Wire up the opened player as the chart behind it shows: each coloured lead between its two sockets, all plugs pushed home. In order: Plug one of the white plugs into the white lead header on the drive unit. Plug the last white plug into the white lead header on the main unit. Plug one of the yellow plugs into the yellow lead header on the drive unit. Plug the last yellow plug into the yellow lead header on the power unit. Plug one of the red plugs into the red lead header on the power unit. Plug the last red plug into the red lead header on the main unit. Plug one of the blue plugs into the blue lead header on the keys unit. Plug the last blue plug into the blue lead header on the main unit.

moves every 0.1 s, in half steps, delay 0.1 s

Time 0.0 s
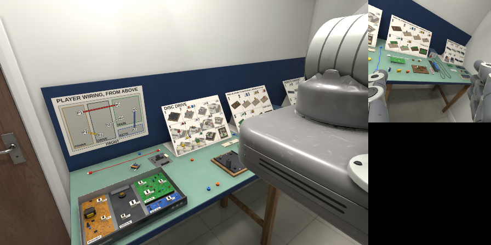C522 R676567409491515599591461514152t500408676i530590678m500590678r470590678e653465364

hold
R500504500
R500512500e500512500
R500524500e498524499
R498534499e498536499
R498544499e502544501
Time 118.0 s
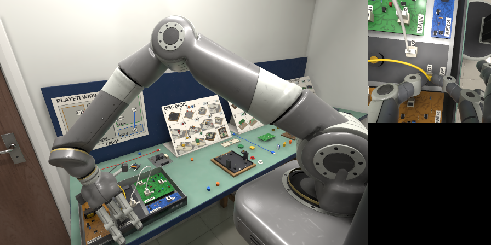C522 R440627362527595515558496418005t500485675i530594676m500513677r470600674e497498362

Rt500497500m500503500
Rt500496500m500503500
Rt500494500i500515492m500505500r500512493
Ri500517491r500514491
Ri500517490m500503500r500512492
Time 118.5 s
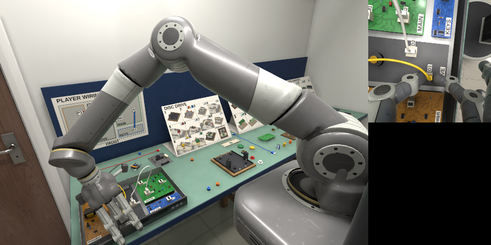C522 R440627362527595515558496418016t500479675i530602673m500518677r470607671e497498362

Ri500516489m500502501r500505496
R500496500t500498501i500513490m500503501r500514489
R496482498i500509492
R494468495t500495500m500505500
R487454489t500493500i500503498m500507500r500505496
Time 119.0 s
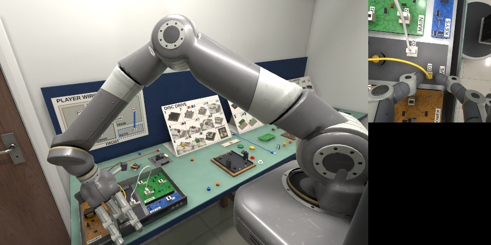C522 R439624362527595515558496418023t500476676i530622659m500522678r470621661e497497362

R484446487t500497500m500503500r500504496
R482452487t500493500m500507500r500502498
R487464489t500494500
R494480495
hold
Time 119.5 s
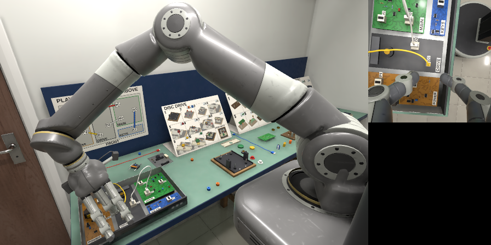C522 R436613359527595515558497419040t500467676i530625657m500531678r470625657e499493359

hold
hold
R495494502504514504500
R491486504509530509500t500501500m500499500
R487476504513546511500
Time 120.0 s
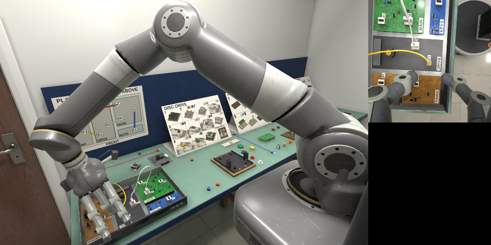C522 R435612359526595515552500414043t500466676i530625657m500532678r470625657e499492358

R483472507515560514500
R480476513516566517500t500501500m500499500
R482482518516568517500m500499500
R484492528516570517500t500504499i500498501m500494498r500498502
R486500533514570516500t500502500i500500499m500498500r500500499
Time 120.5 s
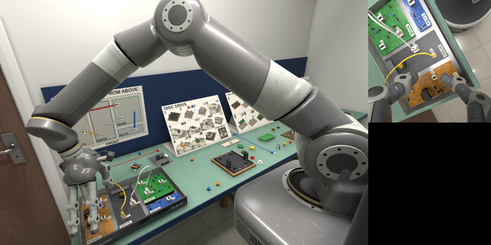C522 R430606362521597515493517402040t500467676i530624657m500531678r470625657e501489355

R487504536513570518500t500504499i500499500m500495499r500499501
R486504538513570518500t500501500i500502499m500500501r500501499
R486504538512572517500t500503499i500501500m500496499r500500501
R486504538512570517500t500499500i500501500m500501500r500501500
R486504538511570519500t500500501
